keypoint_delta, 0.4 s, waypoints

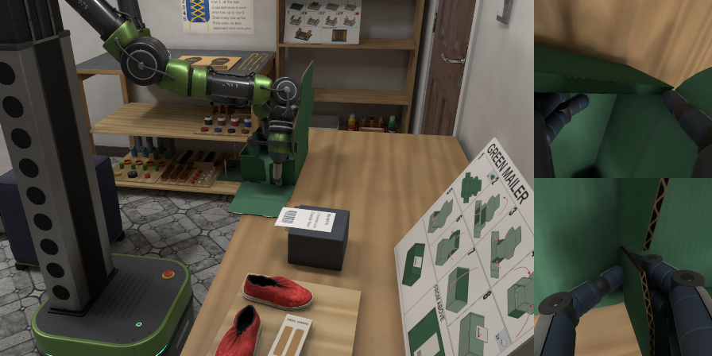R 26 560 1123, -1 98 22, 17 -21 96, 0, tips 0 -6 142, 12 8 147, -12 8 146. L 62 507 1338, 59 80 3, 80 -59 4, 69, tips 0 46 145, 12 -39 146, -12 -41 147. Base. Camera 1378, -1 44 90, 100 1 0

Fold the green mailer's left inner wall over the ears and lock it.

R497510501496501498497501498t500510496i500486494m500487494 L502506500494504498500497501t500497501i500497500m500498500 B500500500
